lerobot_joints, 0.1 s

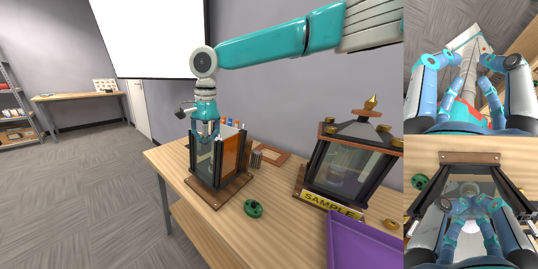R joints 81 36 -82 79 87 -78 76, 525 -141 979, 4 -1 -100, 95 -30 4, 2, tips 0 -7 122, 7 0 123, 0 8 123, -8 0 122. L joints 58 91 -26 138 -63 103 76, 271 331 1183, -1 2 -100, 98 17 0, 35, tips 0 24 123, 24 0 123, 0 -25 123, -24 0 123. Torso joints 539. Base. Head -16 24. Camera 165 -26 1167, 88 -25 -41, -28 -96 0
{"right_j1.pos": 80.9, "right_j2.pos": 36.3, "right_j3.pos": -82.1, "right_j4.pos": 78.8, "right_j5.pos": 86.9, "right_j6.pos": -77.7, "right_j7.pos": 76.4, "right_grip.pos": 1, "right_thumb_x.pos": 0.0, "right_thumb_y.pos": -6.9, "right_thumb_z.pos": 122.3, "right_index_x.pos": 7.3, "right_index_y.pos": 0.0, "right_index_z.pos": 123.0, "right_middle_x.pos": 0.0, "right_middle_y.pos": 8.3, "right_middle_z.pos": 123.2, "right_ring_x.pos": -8.1, "right_ring_y.pos": 0.0, "right_ring_z.pos": 121.8, "left_j1.pos": 57.8, "left_j2.pos": 91.3, "left_j3.pos": -26.3, "left_j4.pos": 137.8, "left_j5.pos": -63.3, "left_j6.pos": 103.1, "left_j7.pos": 76.3, "left_grip.pos": 28, "left_thumb_x.pos": 0.0, "left_thumb_y.pos": 23.9, "left_thumb_z.pos": 123.0, "left_index_x.pos": 24.4, "left_index_y.pos": 0.0, "left_index_z.pos": 122.7, "left_middle_x.pos": 0.0, "left_middle_y.pos": -24.8, "left_middle_z.pos": 123.1, "left_ring_x.pos": -23.6, "left_ring_y.pos": 0.0, "left_ring_z.pos": 122.8, "t1.pos": 539.3, "forward.pos": 0.0, "left.pos": 0.0, "turn_left.pos": 0.0, "pan.pos": -16.1, "tilt.pos": 24.2}

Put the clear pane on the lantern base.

{"right_j1.pos": 80.7, "right_j2.pos": 36.3, "right_j3.pos": -82.1, "right_j4.pos": 78.8, "right_j5.pos": 86.8, "right_j6.pos": -77.5, "right_j7.pos": 76.4, "right_grip.pos": 0, "right_thumb_x.pos": 0.5, "right_thumb_y.pos": -2.0, "right_thumb_z.pos": 118.9, "right_index_x.pos": -2.2, "right_index_y.pos": 0.0, "right_index_z.pos": 116.5, "right_middle_x.pos": 1.0, "right_middle_y.pos": -0.2, "right_middle_z.pos": 117.7, "right_ring_x.pos": -0.1, "right_ring_y.pos": 0.0, "right_ring_z.pos": 116.3, "left_j1.pos": 57.9, "left_j2.pos": 91.2, "left_j3.pos": -26.4, "left_j4.pos": 137.8, "left_j5.pos": -63.3, "left_j6.pos": 103.1, "left_j7.pos": 76.4, "left_grip.pos": 28, "left_thumb_x.pos": 0.0, "left_thumb_y.pos": 23.4, "left_thumb_z.pos": 122.6, "left_index_x.pos": 24.5, "left_index_y.pos": 0.0, "left_index_z.pos": 122.7, "left_middle_x.pos": 0.0, "left_middle_y.pos": -25.5, "left_middle_z.pos": 122.7, "left_ring_x.pos": -23.5, "left_ring_y.pos": 0.0, "left_ring_z.pos": 122.5, "t1.pos": 539.2, "forward.pos": 0.0, "left.pos": 0.0, "turn_left.pos": 0.0, "pan.pos": -16.1, "tilt.pos": 24.2}
